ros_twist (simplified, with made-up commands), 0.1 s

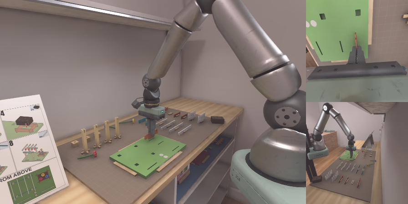R 346 -348 856, 0 0 -100, 67 -74 0, 2. Base. Camera 455 385 1202, -15 -95 -27, -99 16 0

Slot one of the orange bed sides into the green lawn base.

twist: {linear: {x: 0.000, y: 0.000, z: 0.000}, angular: {x: 0.00, y: 0.00, z: 0.00}}
gripper: {position: 0.000}
cmd_vel: {linear: {x: 0.000, y: 0.000}, angular: {z: 0.00}}
